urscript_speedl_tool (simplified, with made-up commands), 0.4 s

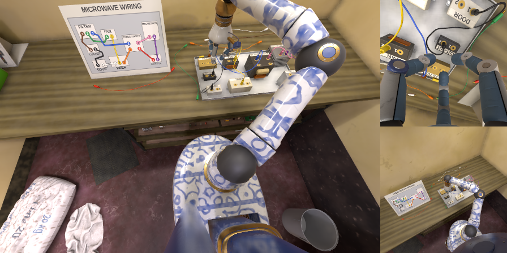R 117 470 549, 0 100 0, -100 0 -7, 29, tips 0 -23 147, 20 11 146, -19 11 146. Base. Head -7 66. Camera 1456, 0 91 41, 100 0 0

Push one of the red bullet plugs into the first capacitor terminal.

speedl(in_tool([0.000, 0.000, 0.000, 0.00, 0.00, 0.00]), a=5)
rq_move(202)
set_thumb([0.000, 0.000, 0.000])
set_index([0.000, 0.000, 0.000])
set_middle([0.000, 0.000, 0.000])
set_base([0.000, 0.047, 0.000])
set_head([0.00, 0.00])
